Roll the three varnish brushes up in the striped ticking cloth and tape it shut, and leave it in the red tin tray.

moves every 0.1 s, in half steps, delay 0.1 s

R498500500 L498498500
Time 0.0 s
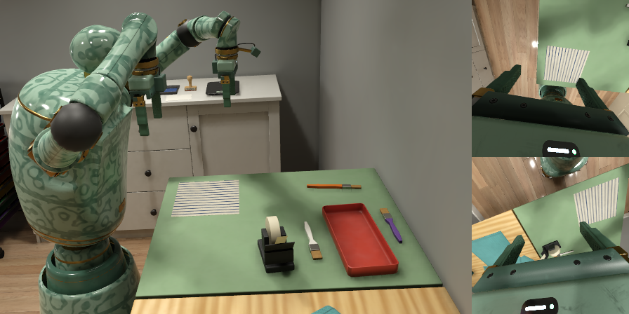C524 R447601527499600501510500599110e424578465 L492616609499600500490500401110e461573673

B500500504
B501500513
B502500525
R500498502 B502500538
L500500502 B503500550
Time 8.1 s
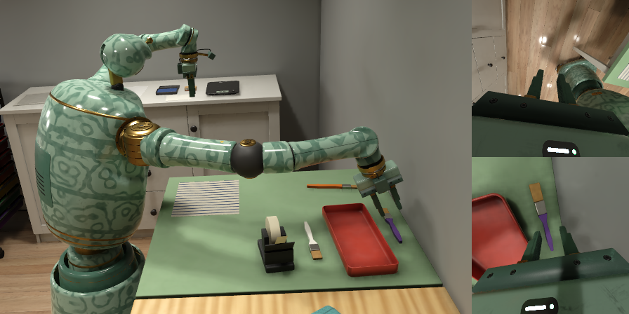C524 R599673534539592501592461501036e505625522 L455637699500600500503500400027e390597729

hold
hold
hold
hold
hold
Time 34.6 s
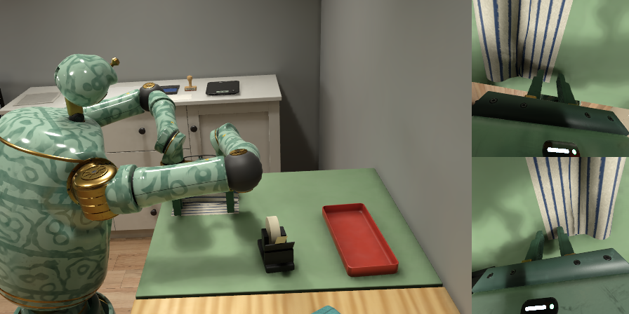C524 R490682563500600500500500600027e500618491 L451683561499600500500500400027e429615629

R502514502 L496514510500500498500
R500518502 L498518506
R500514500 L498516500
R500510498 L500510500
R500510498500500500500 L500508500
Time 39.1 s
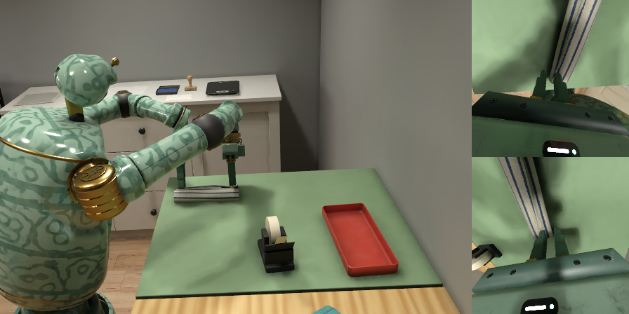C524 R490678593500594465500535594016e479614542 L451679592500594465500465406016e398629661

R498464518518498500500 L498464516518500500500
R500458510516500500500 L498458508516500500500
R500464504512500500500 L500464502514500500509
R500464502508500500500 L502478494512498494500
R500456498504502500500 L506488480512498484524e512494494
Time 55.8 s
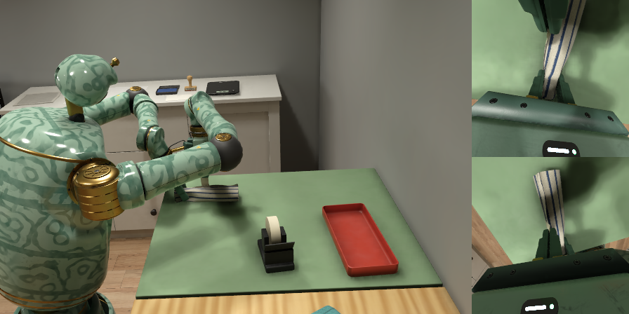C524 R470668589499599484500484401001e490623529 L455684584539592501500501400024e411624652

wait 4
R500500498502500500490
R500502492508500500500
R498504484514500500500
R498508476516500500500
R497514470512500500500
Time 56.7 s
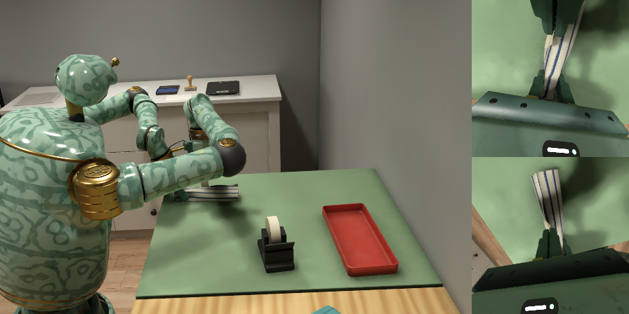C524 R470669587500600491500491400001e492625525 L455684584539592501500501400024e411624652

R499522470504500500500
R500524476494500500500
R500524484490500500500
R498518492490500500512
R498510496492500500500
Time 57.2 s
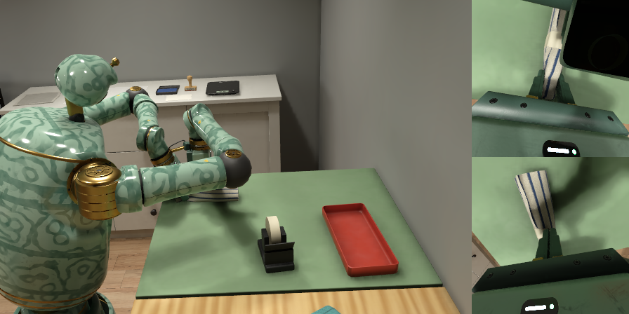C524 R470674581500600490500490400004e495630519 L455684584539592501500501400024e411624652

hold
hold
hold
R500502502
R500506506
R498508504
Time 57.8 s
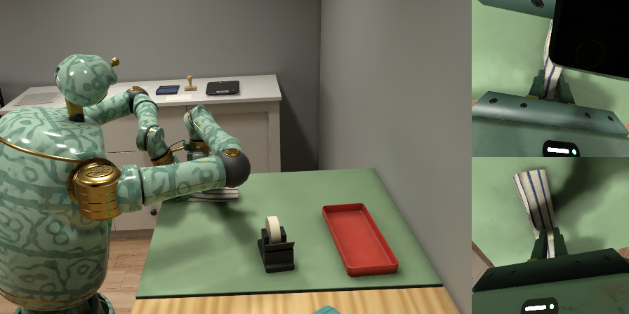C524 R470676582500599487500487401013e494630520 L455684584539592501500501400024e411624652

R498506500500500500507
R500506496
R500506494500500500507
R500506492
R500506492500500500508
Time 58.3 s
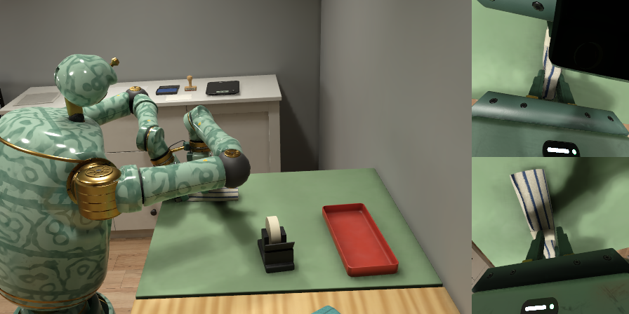C524 R470676581500599488500488401025e494630520 L455684584539592501501500400024e411624652

R500504490
R500506490
hold
R500504494
R500498494
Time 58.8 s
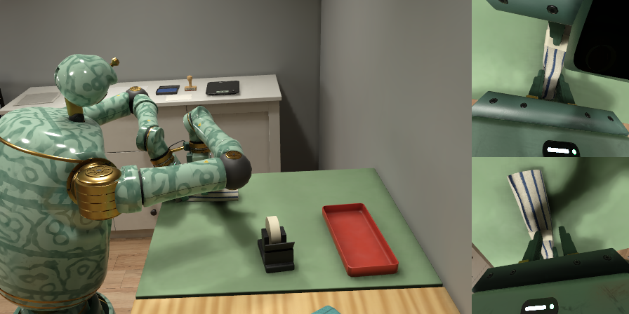C524 R470676580500599489500489401034e495630518 L455684584539592500500500400024e411624652

R500492494
R500490486
R498492478
R498502476
R500512480
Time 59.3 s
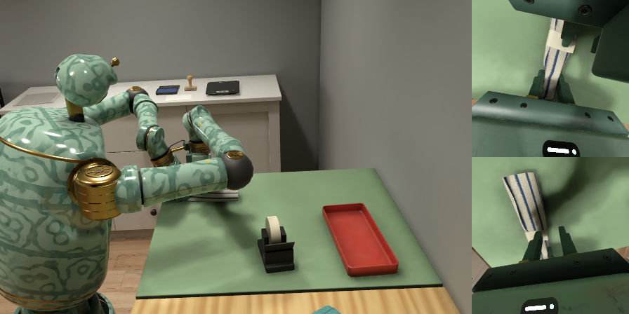C524 R470675577500599488500488401033e496629516 L455684584539592501500501400024e411624652

R500518486
R498518490
R498508492
R500496492
R500478496
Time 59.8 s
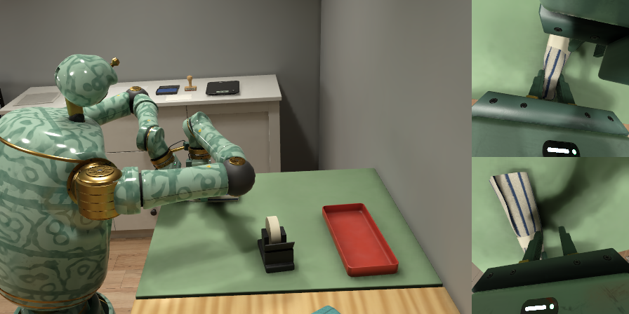C524 R470678574500599488500488401033e497632513 L455684584539592501500501400024e411624652

R500466506500500500519
R498460526506500500500
R499462542514500500530e494494518
R499474546518500500500
R499486540516500502500
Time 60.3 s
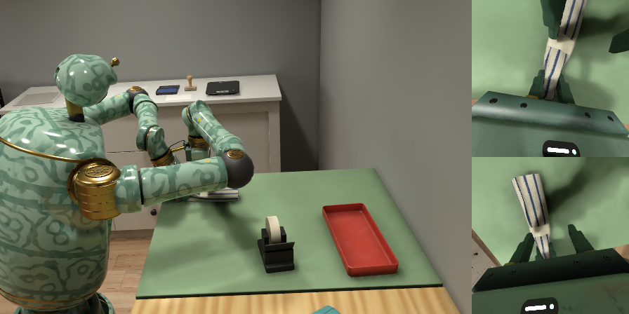C524 R470669579500600494500494400068e496628515 L455684584539592501500501400024e411624652

R500494524
hold
hold
hold
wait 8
R498510500 L498498500500500500504
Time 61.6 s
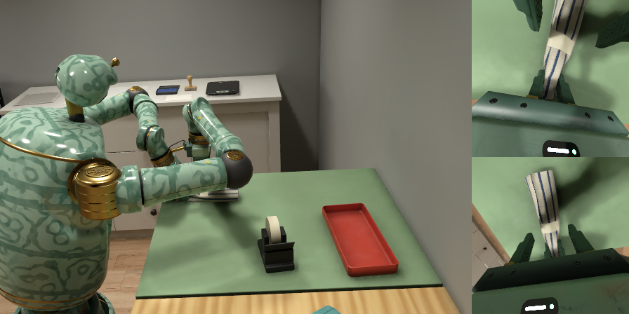C524 R470669583499600500500500400068e495629517 L455684584539592501500501400024e411624652

R498522500
R498538498
R498546498500500500495 L500500498
R498546500
R498540502
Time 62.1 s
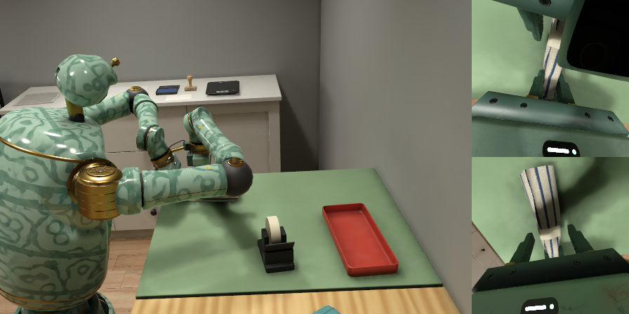C524 R470677584499600499500499400063e495634517 L455684584539592501500501400024e411624652

R498530504500500498495
R500518504
R500508504502500500495
hold
R498498500500500500495
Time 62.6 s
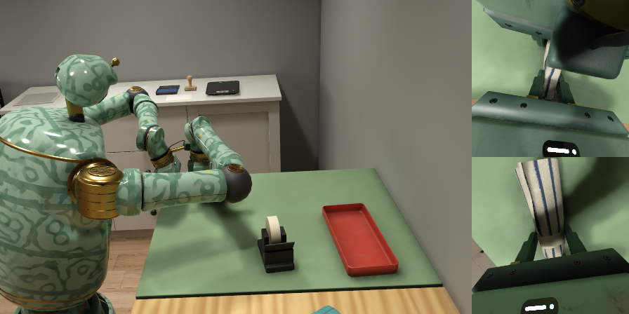C524 R470683585500600500500500400053e494639517 L455684584539592501500501400024e412624652

L498498500500500500540
R498498498500500500495 L498498500500500500540
L500500500500500500525
R500498500500500500495
hold
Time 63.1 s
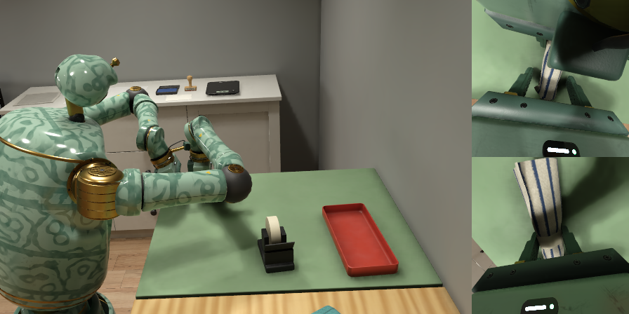C524 R470683584500600500500500400038e494639517 L455684584539592501500501400066e411624652

R500500500500500500495
hold
R498498498500500500495
hold
R498498500500500500495
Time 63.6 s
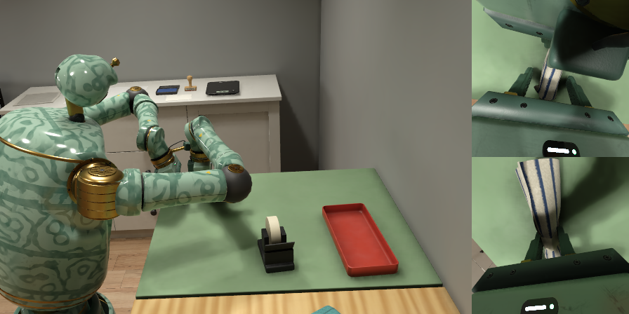C524 R470683584499600500500500400028e494639517 L455684584539592501500500400066e411624652

R500500500
R500500500500500500495
hold
R498500498500500500495
hold
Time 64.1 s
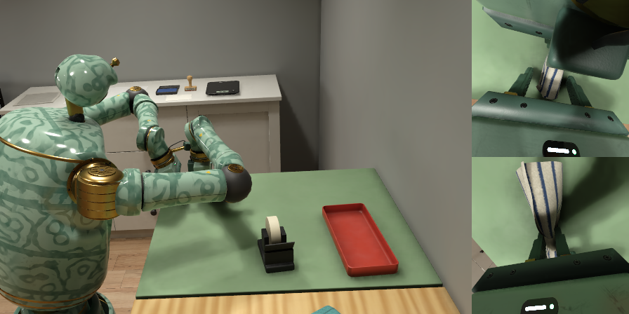C524 R470683585499600500500500400015e494639517 L455684584539592501500501400066e411624652

R500498500500500500495
R500498500
R500498500500500500495
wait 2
L492484498
L486468498
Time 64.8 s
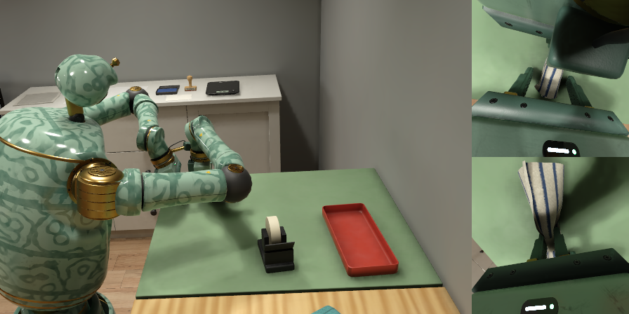C524 R470683585499600500500500400014e494638517 L455684584539592501500501400066e411624652

L474442498
L464422499
R498486498 L458404503500500502500
R498468498 L454394511500500506500e454414509
R500440500 L459394535500500518500e436426517
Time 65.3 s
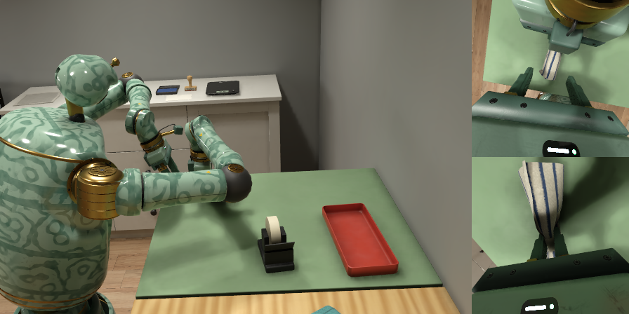C524 R470682584499600500500500400014e495638517 L448668584539592501501500400066e407609653

R504418498500498498500e502472502 L467398559501500532500e428442521
R510408494500494498500e504440498 L477404580499500542500e432454517
R520414486500492500500 L486416584499500546500e450460507
R542434473500482498500 L491438570499500538500e472470499
R561460457498472498500 L495458546500500526500
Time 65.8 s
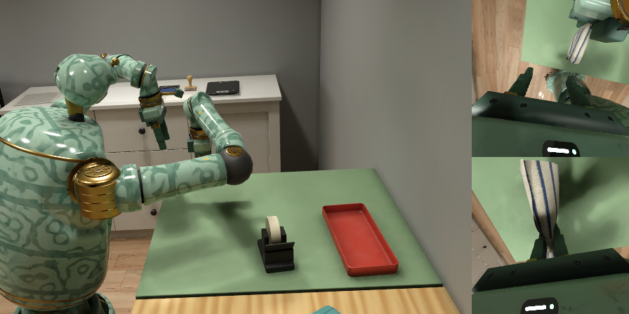C524 R472662583500600500504500400015e496625516 L441642600512599500501500400066e391594658

R577482445498464496500 L498480524500500514500
R585492438498460496500
R587498436498458494500 L498498502
R589500436498458494500 L498498500502500500500
R587500438498458494500
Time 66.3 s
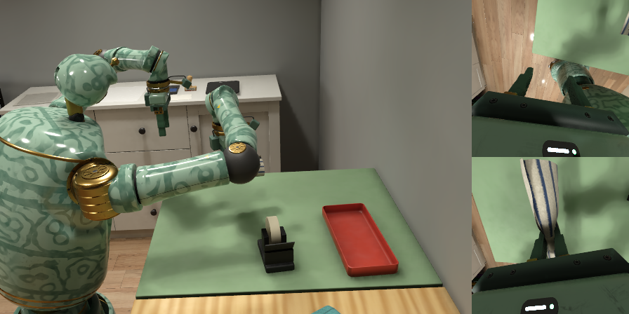C524 R492657569503600500536499407014e500617498 L440637607500600500500500400066e389592657

R589498436498458496500
R589498436496458496500
R589498436496458494500
R589498438496458494500
R589498436496456494500
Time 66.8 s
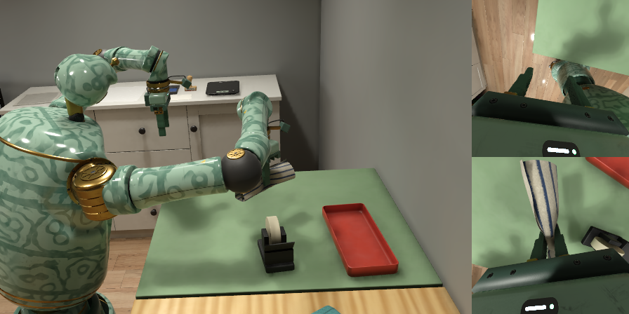C524 R516657553507600501568496427014e500614482 L440637607500600500500500400066e389591657

R589498436496456494500
R587500436494458494500
R587498438494458494500
R589498436494458494500
R589498438494458494500
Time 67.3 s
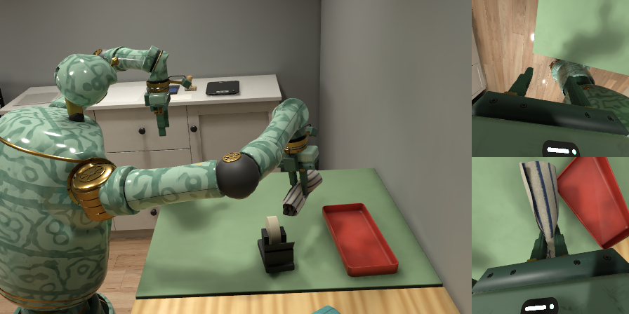C524 R540658536511599501590490458014e498612473 L440637607500600500500500400066e389591657

R587498438494458494500
R585500438494458494500
R581506442494462494500
R565522455494470496500
R545538469494478496500
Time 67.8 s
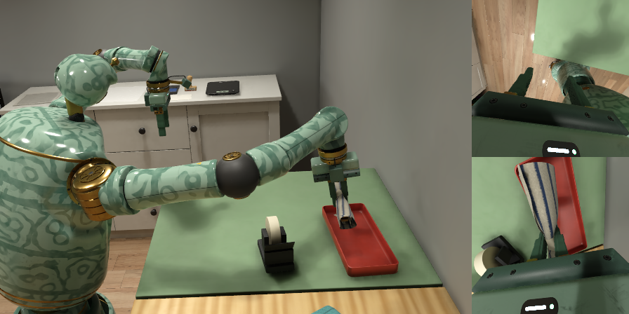C524 R563658520515599502599485494014e498612474 L440637607500600500500500400066e389591657

R524540484496486496500
R508532496
R500518500
hold
hold
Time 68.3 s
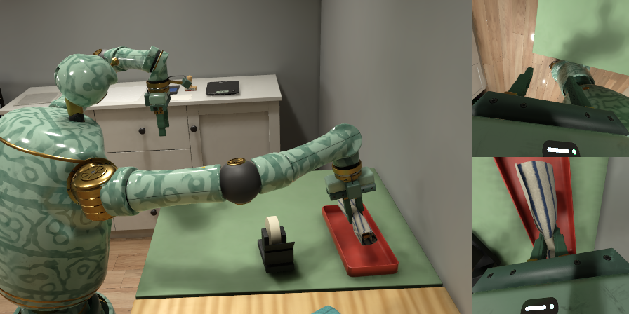C524 R570667516517599501598483506014e499616476 L440637607500600500500500400066e389591657

hold
hold
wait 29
R500510498
R500526500
R500540500
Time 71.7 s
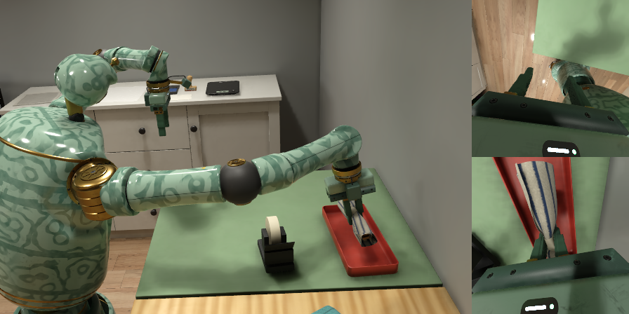C524 R570669516517599501598483506014e499617476 L440637607500600500500500400066e389591657

R500546500502500500500
R498542500
R498534500
R498520500
R498514500
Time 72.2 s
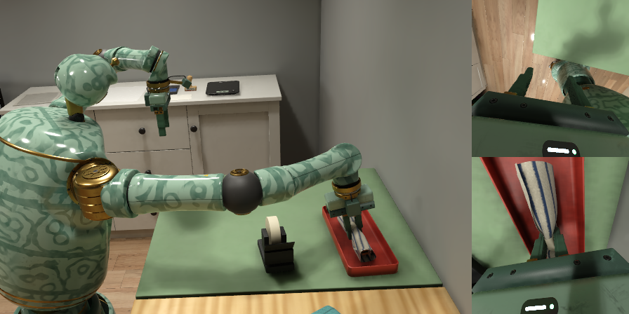C524 R570680516517599501598483505014e500622476 L440637607500600500500500400066e389591657

hold
hold
hold
R500498498500498500518
hold
R498498500500500500500
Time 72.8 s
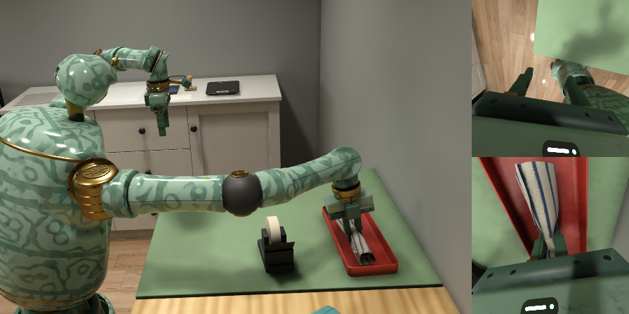C524 R570681516517599501598483506022e500623475 L440637607500600500500500400066e389591657

hold
R500498500500500500518
hold
R498498500
R498488498
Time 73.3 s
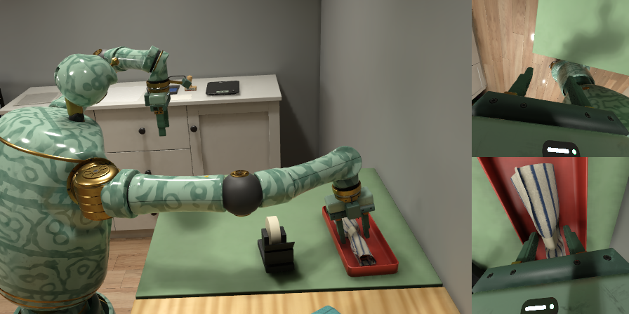C524 R570681516517599501598483506050e500623476 L440637607500600500500500400066e389591657

R500474498
R500452500
R498436500
R490424500
R478420500
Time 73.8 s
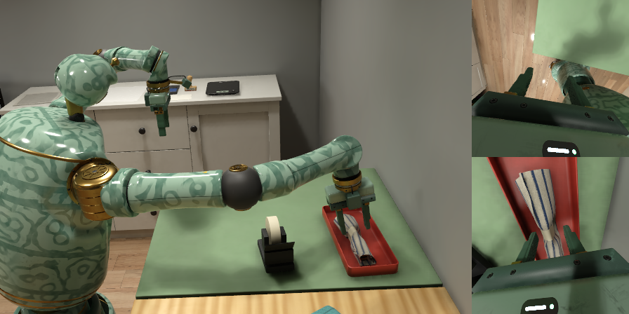C524 R570672516517599502598483506050e499619476 L440637607500600500500500400066e389591657

R460418501
R446420499500502500500
R440422501
R442430503
R454450503
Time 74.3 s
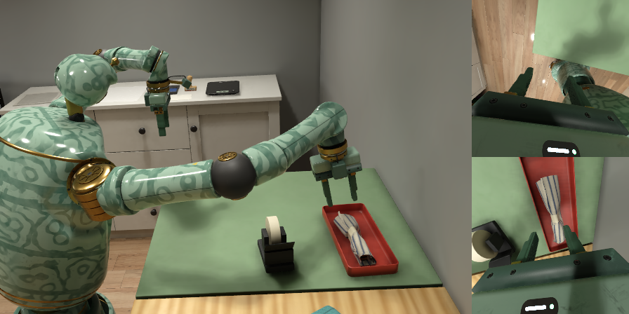C524 R559651516518598501598482505050e496608467 L440637607500600500500500400066e389591657

R470470499
R486486498
hold
hold
hold
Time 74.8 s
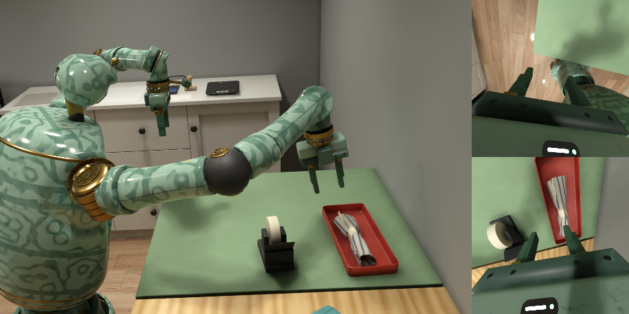C524 R552643516517598501598483506050e494605464 L440637607500600500500500400066e389591657

hold
hold
hold
hold
hold
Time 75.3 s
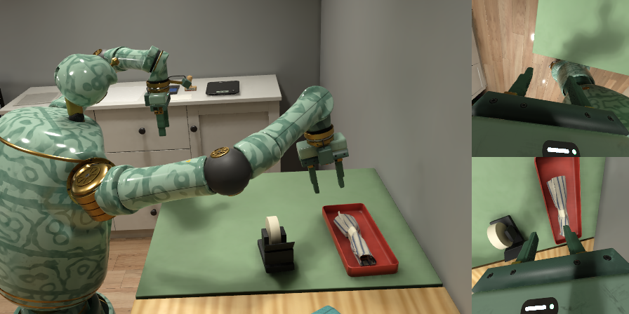C524 R552644516517599501598483506050e494605464 L440637607500600500500500400066e389591657

hold
hold
hold
hold
hold
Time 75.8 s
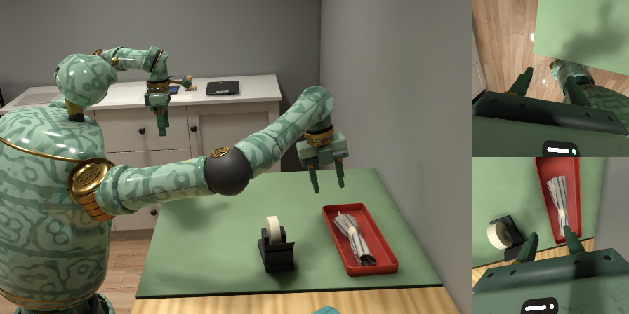C524 R552644516517599501598483506050e494605464 L440637607500600500500500400066e389591657

done
